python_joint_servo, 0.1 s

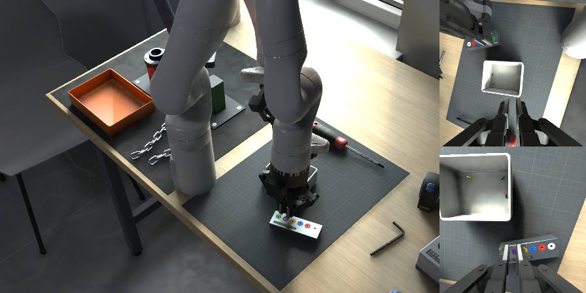R joints -29 25 -1 142 1 15 86, 269 -437 49, -4 3 -100, 86 -51 -5, 11. L joints 80 44 14 84 -16 38 57, 252 -271 108, 9 -28 -96, -88 43 -21, 11. Camera 286 -1185 981, -13 69 -71, 99 11 -8
right.servo_j([-0.500, 0.442, -0.020, 2.477, 0.018, 0.270, 1.493])
right.gripper.move(0.011)
left.servo_j([1.402, 0.759, 0.248, 1.461, -0.287, 0.657, 1.002])
left.gripper.move(0.011)

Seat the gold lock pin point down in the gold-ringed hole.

right.servo_j([-0.700, 0.424, -0.126, 2.482, -0.048, 0.286, 1.591])
